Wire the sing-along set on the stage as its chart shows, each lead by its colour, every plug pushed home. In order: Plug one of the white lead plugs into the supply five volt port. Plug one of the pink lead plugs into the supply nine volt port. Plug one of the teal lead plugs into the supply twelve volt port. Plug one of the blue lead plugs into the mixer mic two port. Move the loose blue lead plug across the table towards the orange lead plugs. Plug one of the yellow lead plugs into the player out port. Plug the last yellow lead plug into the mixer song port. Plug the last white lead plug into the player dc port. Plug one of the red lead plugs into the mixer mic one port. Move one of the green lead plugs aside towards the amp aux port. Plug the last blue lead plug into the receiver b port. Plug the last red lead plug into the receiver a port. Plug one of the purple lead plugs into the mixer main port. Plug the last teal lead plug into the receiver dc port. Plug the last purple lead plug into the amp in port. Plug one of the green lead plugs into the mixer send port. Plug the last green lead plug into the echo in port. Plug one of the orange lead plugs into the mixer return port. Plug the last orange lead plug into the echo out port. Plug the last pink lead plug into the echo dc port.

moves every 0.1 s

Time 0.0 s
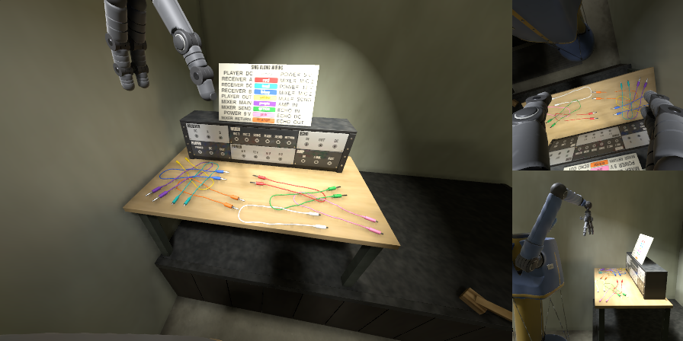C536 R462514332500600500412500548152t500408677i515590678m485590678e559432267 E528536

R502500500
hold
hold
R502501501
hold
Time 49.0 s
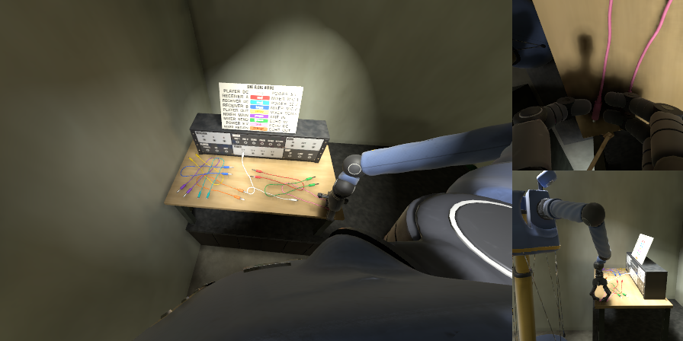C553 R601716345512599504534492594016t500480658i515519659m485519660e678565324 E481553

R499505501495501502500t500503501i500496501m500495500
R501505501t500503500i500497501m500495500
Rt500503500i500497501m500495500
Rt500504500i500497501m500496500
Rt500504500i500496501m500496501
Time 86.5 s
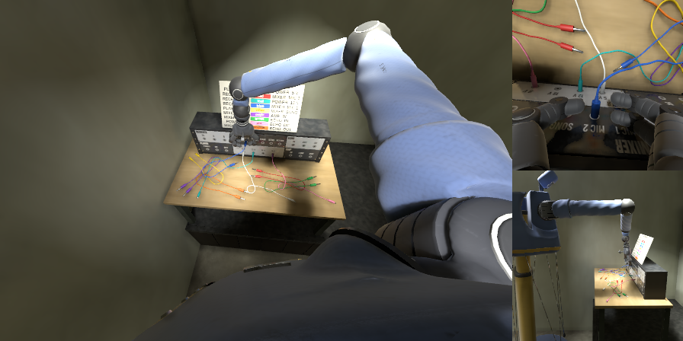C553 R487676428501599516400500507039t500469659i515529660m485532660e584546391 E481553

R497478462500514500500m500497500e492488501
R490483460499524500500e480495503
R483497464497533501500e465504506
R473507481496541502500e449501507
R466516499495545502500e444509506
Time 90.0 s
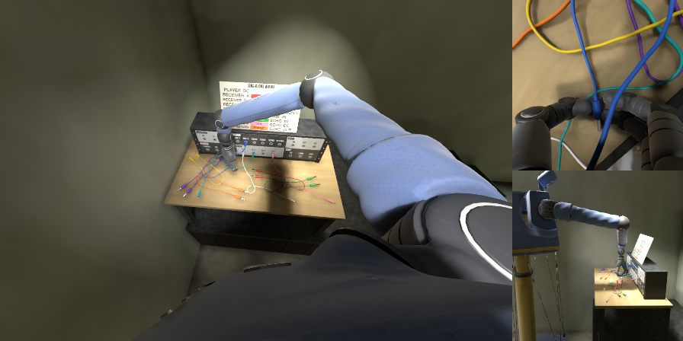C553 R464715418502600504452498588014t500481658i515517660m485517660e558577392 E481553

Rt500498501i500495500m500499500e486500500
Ri500495500
Ri500495500
R500503499i500495500
Ri500495500
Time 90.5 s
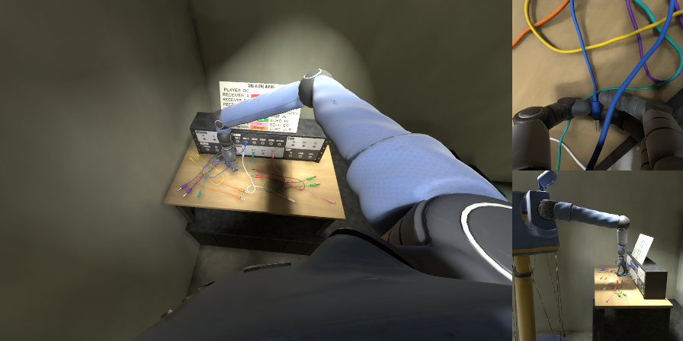C553 R464715418503600504452498588011t500480657i515511660m485517660e557576392 E481553

Rt500504499i500497498m500496498
Rt500512495i500491494m500489495
Rt500519490i500485490m500483491
Rt500519490i500484491m500484492
Rt500519490m500485492
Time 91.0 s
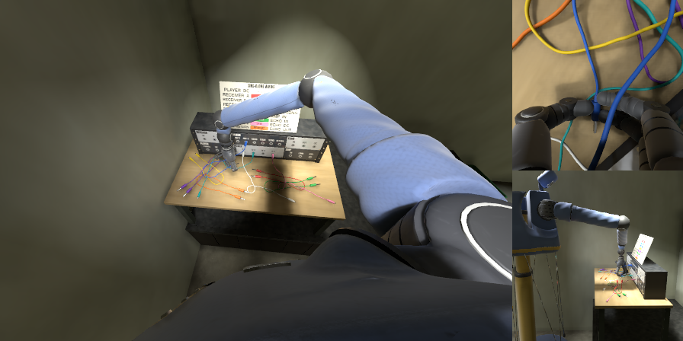C553 R464715418502600504452498588005t500483656i515508659m485512659e557576392 E481553

Rm500485492
Rt500519489i500484490
Rt500520489m500484491
hold
R501502499
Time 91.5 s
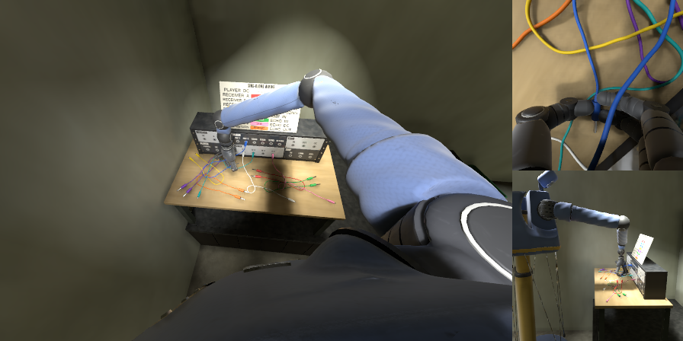C553 R464715418502600504452498588004t500483657i515508659m485512659e557576392 E481553

R500498498
R501493494
R503487486500502500500
R507485478500505500500t500517490i500485492m500485493
R511490472500508500500t500515492i500487494m500487494
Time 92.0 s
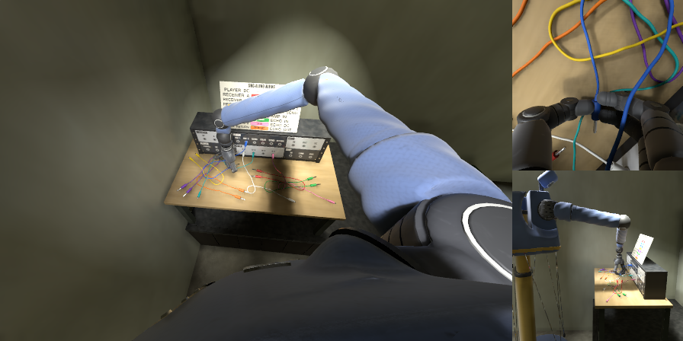C553 R465710412502600504455497589004t500484658i515508660m485512660e561574392 E481553

R513497469500509500500t500516491i500486493m500486493e507504499
R512502469499508500500i500486492e503505499
R511506472499507500500e500506499
R507512480499505500500
R503515488
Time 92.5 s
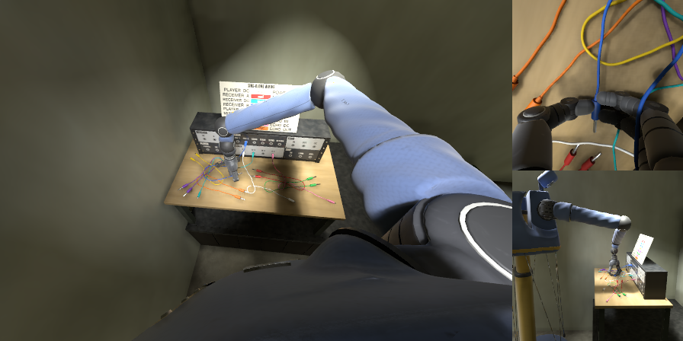C553 R470713398503600503468498595004t500484659i515508660m485512660e567577392 E481553

R501512494
R501507497500500500500
R501504498
Rt500518489i500485491m500485492
Rt500520488i500483490m500483491
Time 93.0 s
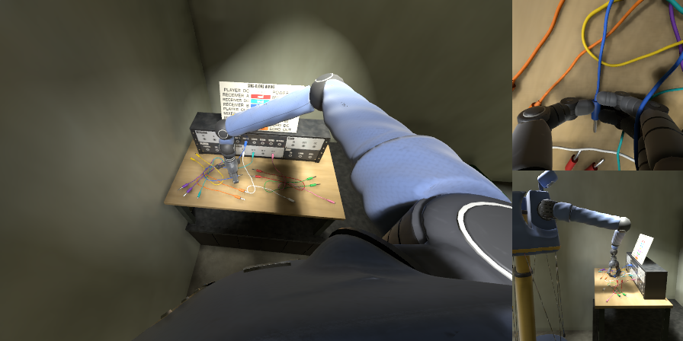C553 R470714397503600503468498595004t500484659i515508660m485512660e567579391 E481553

Rt500521486i500482489m500482490
hold
Rm500483490
R501502498t500512493i500493494m500492494
R501501498t500497498i500510499m500507499
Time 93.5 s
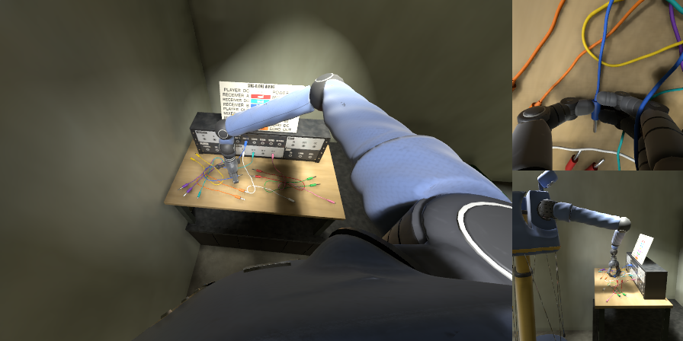C553 R470714397503600503468498595004t500484659i515508660m485512660e567579391 E481553

Rt500486500i500519500m500516500
Rt500484501i500521501m500517501
Rm500515501
Rt500496500i500506500m500510500
hold
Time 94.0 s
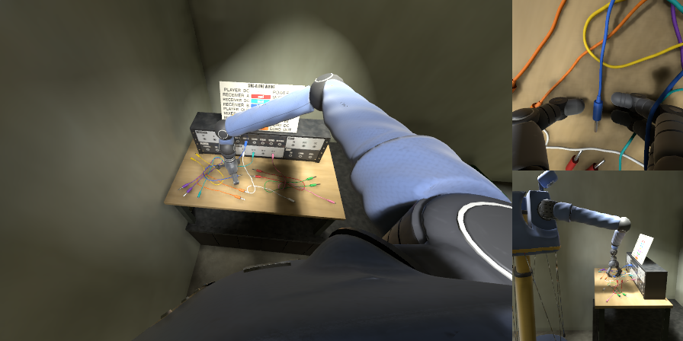C553 R470714396503600503468498595040t500469658i515530660m485533660e567579391 E481553

R502499500
R502493500
R501486501m500499500
R499480509500501500500m500496500
R497478519m500495500e488486503
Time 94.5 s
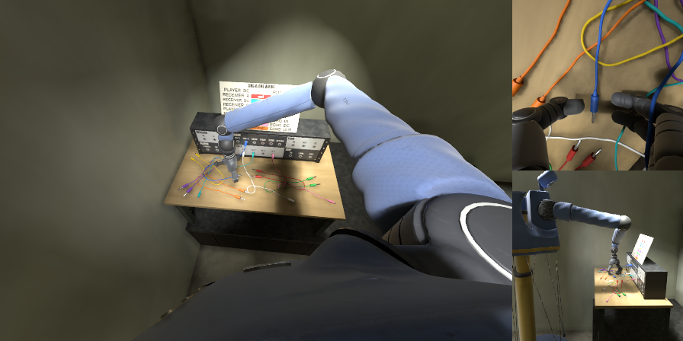C553 R470708399503600503469498595040t500469658i515530660m485533660e567576392 E481553

R495484530499502500500e482488503
R493492535e478493502
R493488534499502500500e478492502
R494477528
R497468515500501500500
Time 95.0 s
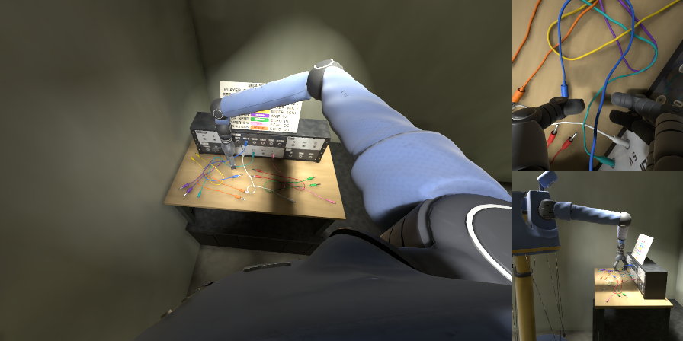C553 R466699415503600501472500596038t500469658i515530660m485530660e563570392 E481553

R500463505
R501464501
R501470499e491482502
R499478500
R500485500
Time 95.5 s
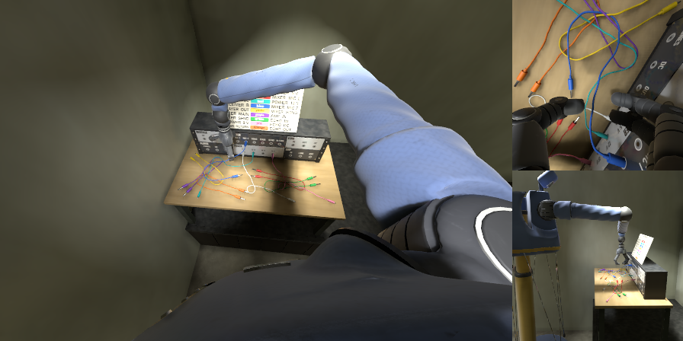C553 R465682416503600502472499596038t500469658i515530660m485530660e565560394 E481553

R501493499
hold
hold
hold
hold
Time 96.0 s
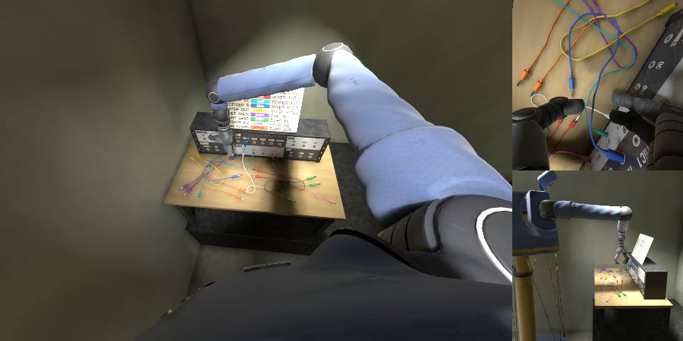C553 R465681416503600501472500596038t500469658i515530660m485530660e565559394 E481553

R493499501500493500500t500504500i500495500m500495500
R482497503500485499500
R467495505501475499500t500504500i500495500m500495500e450484500
R457494507501467499500t500503500i500495500m500495500e436470498
R450491508502460499500t500503500m500496500e430470494
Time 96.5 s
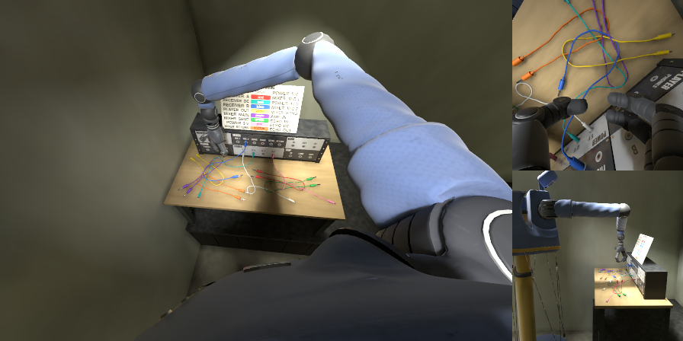C553 R450680419504600503436500576027t500474658i515523660m485523660e549553394 E481553

R449491508502458499500t500503500e433481491
R451491508502459499500t500501500i500499500m500500501e438489489
R450489509502459500500t500503498i500496498m500496498e443492488
R451492508502458500500t500501499i500499499m500498499
R450494508503458500500t500506497i500495498m500494497
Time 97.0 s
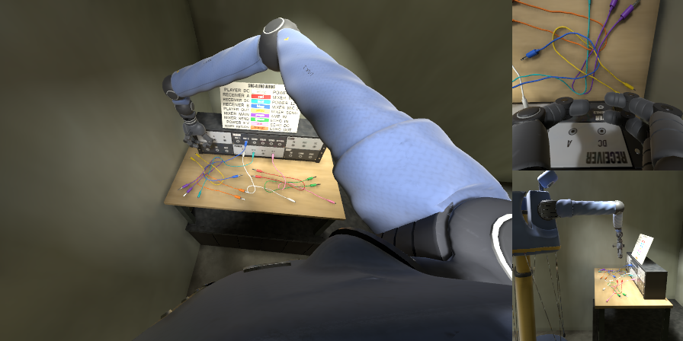C553 R425675423502600508402501518020t500477657i515519659m485520659e522544389 E481553

R452500507503458501500t500501501i500502501m500501501
R457510506502458501500e448503481
R470526506502462501500t500498502m500503502e457514484
R482539504502468501500i500501501e464523486
R494542501501477501500e475530490
